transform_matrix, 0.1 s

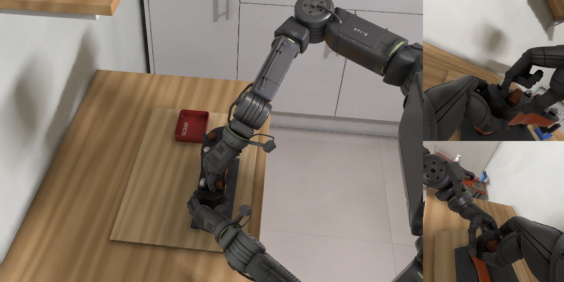R 513 -63 149, -2 -2 -100, 75 66 -3, 14, tips 13 21 104, 13 58 105, 6 37 56, -8 33 50, -18 33 45. L 532 -58 107, -1 -97 -26, -100 1 0, 59, tips 13 -5 105, 18 -78 106, 3 -77 106, -10 -75 102, -23 -73 92. Base. Camera 408 816 1118, 10 -72 -68, -99 -14 0
right matrix: -0.657 0.753 -0.017 0.513 0.754 0.657 -0.021 -0.063 -0.005 -0.027 -1.000 0.149; gripper: 0.014; thumb: 0.013 0.021 0.104; index: 0.013 0.058 0.105; middle: 0.006 0.037 0.056; ring: -0.008 0.033 0.050; little: -0.018 0.033 0.045
left matrix: -0.001 -1.000 -0.006 0.532 -0.258 0.006 -0.966 -0.058 0.966 0.001 -0.258 0.107; gripper: 0.059; thumb: 0.013 -0.005 0.105; index: 0.018 -0.078 0.106; middle: 0.003 -0.077 0.106; ring: -0.010 -0.075 0.102; little: -0.023 -0.073 0.092
base: 0.000 0.000 0.000

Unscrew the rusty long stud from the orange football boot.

right matrix: -0.108 0.994 -0.009 0.517 0.994 0.108 -0.009 -0.063 -0.008 -0.010 -1.000 0.151; thumb: 0.013 0.021 0.105; middle: 0.006 0.037 0.060; ring: -0.008 0.033 0.052; little: -0.018 0.033 0.048
left matrix: -0.001 -1.000 -0.006 0.532 -0.258 0.006 -0.966 -0.059 0.966 0.000 -0.258 0.107; gripper: 0.044; thumb: 0.013 -0.035 0.100; index: 0.018 -0.061 0.106; middle: 0.004 -0.066 0.105; ring: -0.010 -0.070 0.102; little: -0.024 -0.074 0.092
